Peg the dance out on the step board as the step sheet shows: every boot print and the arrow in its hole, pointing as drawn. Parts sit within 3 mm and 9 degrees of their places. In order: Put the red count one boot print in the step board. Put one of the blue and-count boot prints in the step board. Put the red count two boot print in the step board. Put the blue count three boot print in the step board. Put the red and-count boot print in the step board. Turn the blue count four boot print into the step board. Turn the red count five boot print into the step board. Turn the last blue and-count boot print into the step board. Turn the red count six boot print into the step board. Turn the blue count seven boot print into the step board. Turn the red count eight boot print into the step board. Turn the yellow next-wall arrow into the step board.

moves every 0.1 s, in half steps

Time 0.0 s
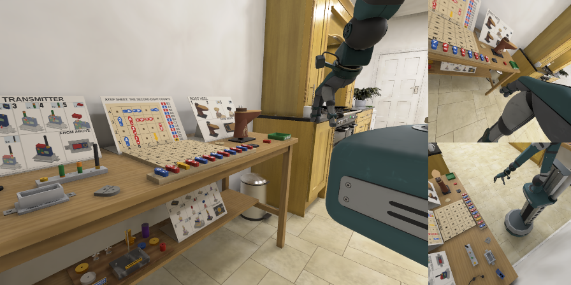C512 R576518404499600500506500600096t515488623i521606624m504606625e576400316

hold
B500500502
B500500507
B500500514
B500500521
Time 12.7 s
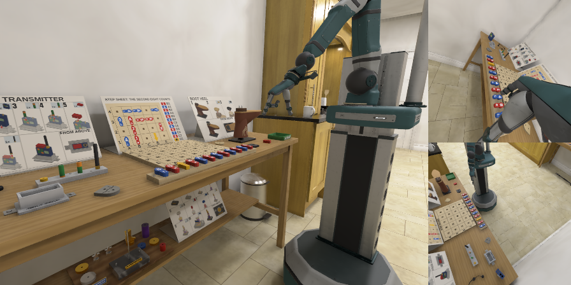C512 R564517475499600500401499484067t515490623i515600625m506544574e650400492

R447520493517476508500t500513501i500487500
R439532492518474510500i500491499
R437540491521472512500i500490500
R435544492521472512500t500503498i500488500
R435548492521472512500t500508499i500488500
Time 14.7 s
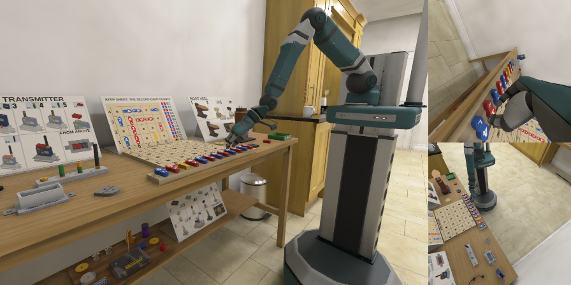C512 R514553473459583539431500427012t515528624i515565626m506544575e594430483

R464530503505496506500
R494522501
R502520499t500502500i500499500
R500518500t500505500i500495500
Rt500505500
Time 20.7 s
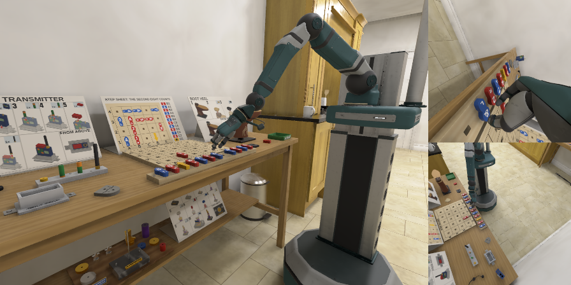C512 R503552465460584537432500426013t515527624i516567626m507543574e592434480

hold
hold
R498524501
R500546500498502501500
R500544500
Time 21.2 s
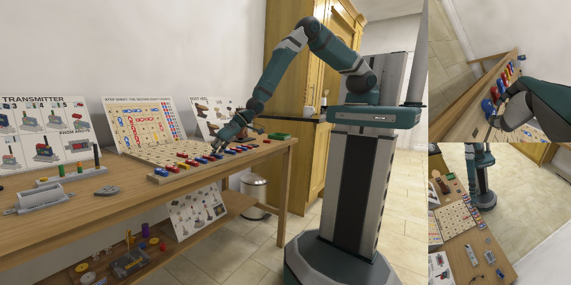C512 R502558465460584536432499427013t515527624i516567626m507543574e590437479

R500526500t501505500i500494499
R500510500
R500504500t500505500i500494500
Rt500504500i500498500
Rt500503499i500498499
Rt501506498i501494498m500500497
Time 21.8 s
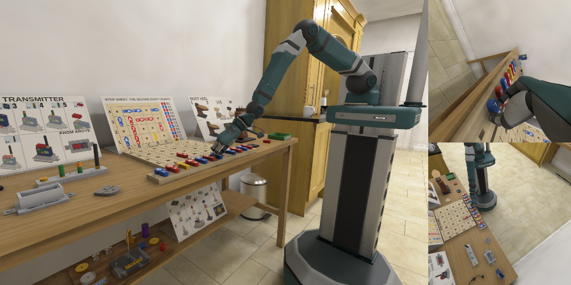C512 R502560465460584536432499427006t515532624i516562625m507543574e588440479

Rt501509497i501490497
Rm500500497
R500496500t501509497i502490497m500500497
R500488500m500500497
R500478500m500500497
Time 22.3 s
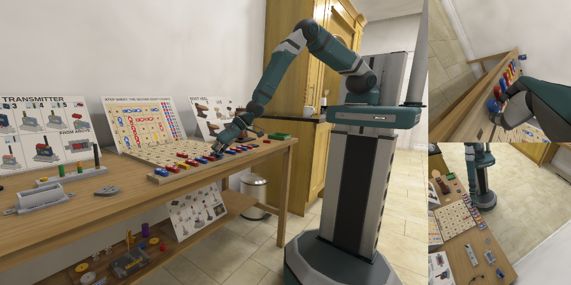C512 R502558465460584536432499427005t515533624i516561625m507544569e588439479

R500468500i501490497m500500497
R502456499
R500442500t501509498m500500497
R500424500
R501410502m500500497
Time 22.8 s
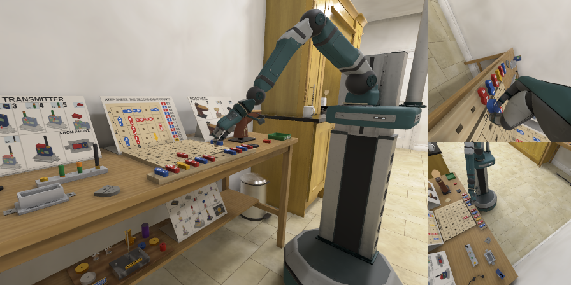C512 R502543465460584536432499427005t515532624i516560625m507544565e594431480

R501404502
R500406500
R498418501m500501499
R498436501
R498464501
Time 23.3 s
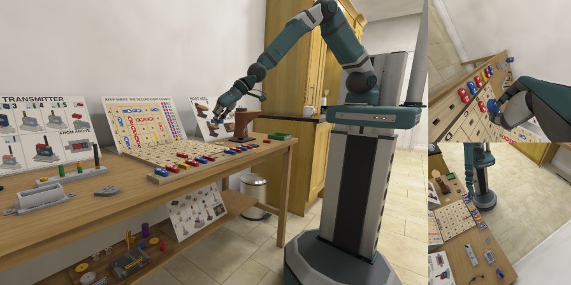C512 R503524465460584536432499427005t515532624i516560625m507544563e605419483

hold
R500500500
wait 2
B500500493
B500500479
R499500503 B500500463
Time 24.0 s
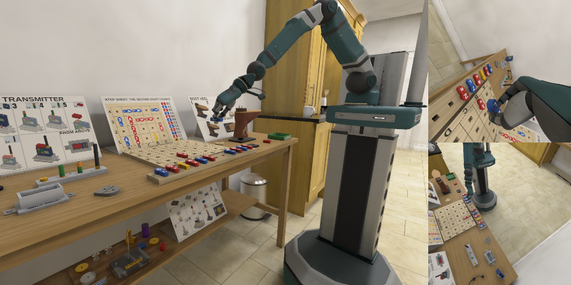C512 R502522469461584537430499428005t515532624i516560625m507545563e606419484

B500500450
R499500503 B500500440
B500500432
B500500426
R501500502 B500500424
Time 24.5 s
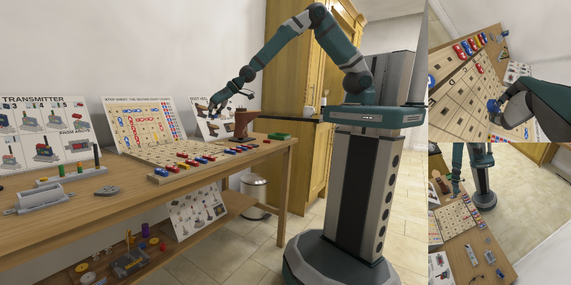C512 R498522507470584545416499446005t515532624i516560625m507545563e603419499

B500500426
B500500431
B500500439
B500500449
R499498498 B500500462
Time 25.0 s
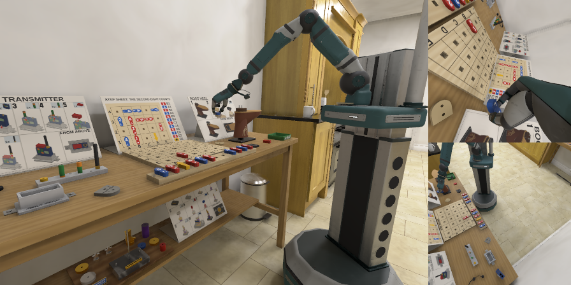C512 R504522548482584551406499467005t515532624i516560625m507545563e604419515

B500500477
R499500498 B502500491
R499500498 B512500499
R499500498 B527500501
B537500501
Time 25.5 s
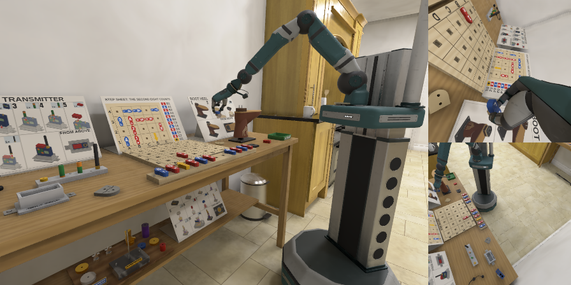C512 R501521553483584551404499471005t515532624i516560625m507545563e599419517

B536500500
B525500500
B510500502
B500500511
B498500525
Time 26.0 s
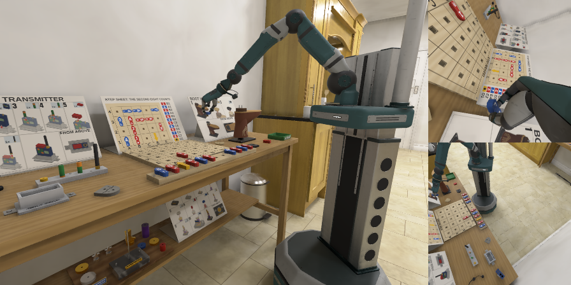C512 R490522550484584551404499471005t515532624i516560625m507545563e589419514

R498500496 B500500540
B500500552
R499500498 B500500562
B500500569
B500500575
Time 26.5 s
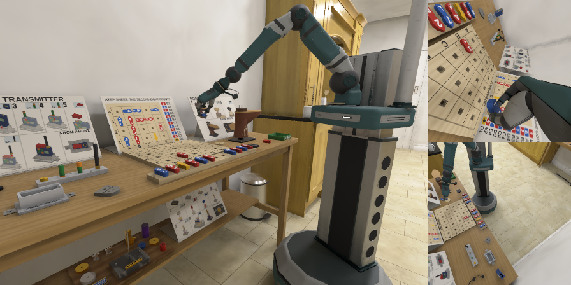C512 R484522517474584547412499452005t515532624i516560625m507545563e588419501

R499502498 B500500578
B500500578
B500500575
B500500570
B500500562
